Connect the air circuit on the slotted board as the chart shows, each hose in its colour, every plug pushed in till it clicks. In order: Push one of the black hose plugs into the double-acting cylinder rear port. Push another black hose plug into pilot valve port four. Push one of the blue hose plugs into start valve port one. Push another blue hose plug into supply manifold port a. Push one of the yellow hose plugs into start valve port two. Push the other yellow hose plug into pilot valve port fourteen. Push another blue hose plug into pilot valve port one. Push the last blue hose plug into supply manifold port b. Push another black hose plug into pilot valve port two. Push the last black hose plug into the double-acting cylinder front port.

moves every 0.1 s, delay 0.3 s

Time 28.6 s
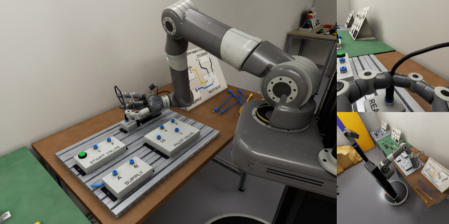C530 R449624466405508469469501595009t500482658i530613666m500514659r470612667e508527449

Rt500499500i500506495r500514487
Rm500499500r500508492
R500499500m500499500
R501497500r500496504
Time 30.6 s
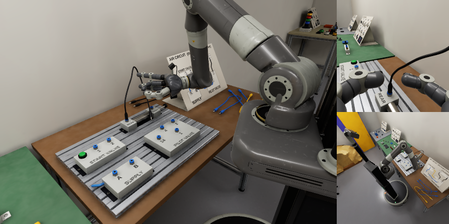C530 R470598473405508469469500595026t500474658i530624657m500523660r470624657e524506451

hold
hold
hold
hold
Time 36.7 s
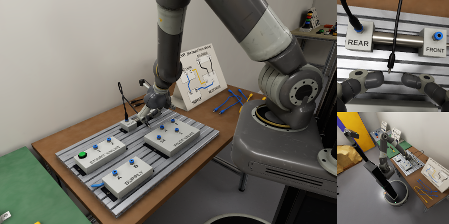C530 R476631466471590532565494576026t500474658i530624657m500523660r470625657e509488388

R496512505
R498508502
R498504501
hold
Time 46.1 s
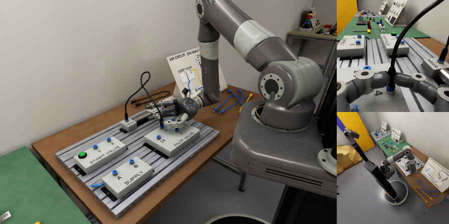C530 R490627450418520447446500584005t500483658i530600674m500512660r470596676e536517466

R501509500
R501507500
Rt500515491m500476485
hold
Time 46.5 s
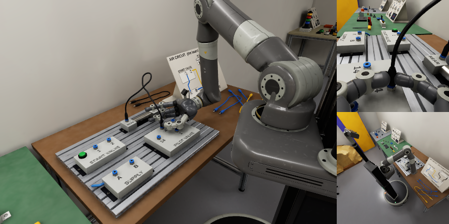C530 R490629450418522447446500584005t500483658i530595676m500512660r470595676e536518466

hold
R499500500500500500500
hold
hold
hold
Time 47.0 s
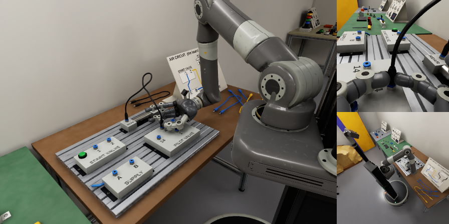C530 R490629450418522447446500584005t500483658i530595677m500512660r470595676e536518466

R500500500
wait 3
Rt500511493m500483489
R500503499t500503498m500494497
R501505499500500499500t500499500m500501500
Rt500497500m500502500
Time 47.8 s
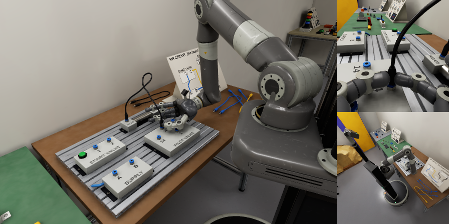C530 R490629450418522447446500584005t500483659i530595677m500512661r470595676e536518467

Rt500496500m500503500
Rt500495500i500502499m500505500r500502499
Rt500491500i500516492m500512500r500512493
Rt500494500i500520488m500509500r500518490
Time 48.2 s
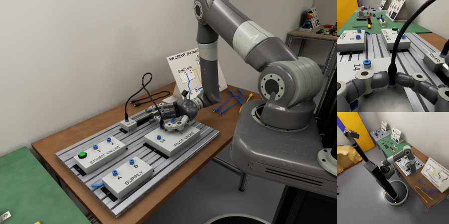C530 R491630450418523447446500584009t500481658i530595677m500514661r470595676e536519467

Rt500496500i500521486r500528482
Ri500512491m500501500
Ri500511491r500516487
Ri500508494m500499499r500513487
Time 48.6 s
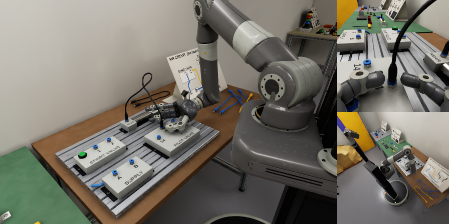C530 R491630450418523447446500584026t500475658i530611668m500524661r470613666e535518467

Rt500501500i500505496r500511488
R500499500i500505496r500509490
R500498501i500505496r500501499
R502496502r500499501
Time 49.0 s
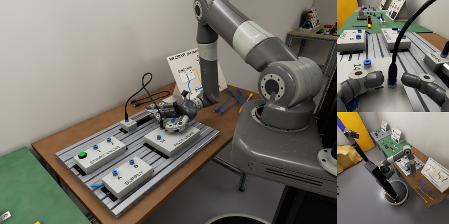C530 R491630450418523447446500584025t500474658i530620661m500523660r470631651e535519467

R504495504r500498502
R508494506r500498502
R512494508i500502498r500499501
R519494513r500501500
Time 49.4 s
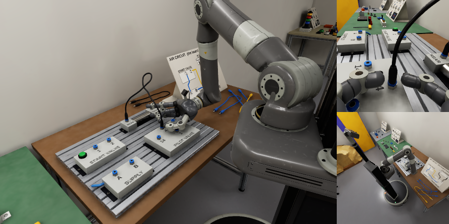C530 R491629451418522447445501584025t500475658i530623658m500523660r470629653e536517466

R524494517r500502498
R526491519
R525488517501500500500i500503497r500499500
R522482514502500498500r500501499
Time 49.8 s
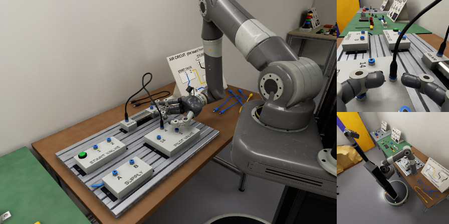C530 R499626456418523447445501584025t500475658i530623659m500523660r470626656e542516468

R518476512503501496500r500501499e506474486
R513472510505503492500e497464475
R509472508507504488500r500504497
R510476508510505483500
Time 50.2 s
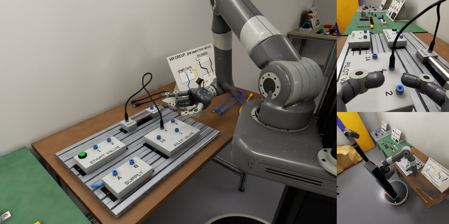C530 R509618463419527449447500585025t500475658i530622659m500523660r470622659e549508466

R512481510511507479500r500502498
R514483513511510478500r500501499
R516486516511513478500
R518489517510515478500
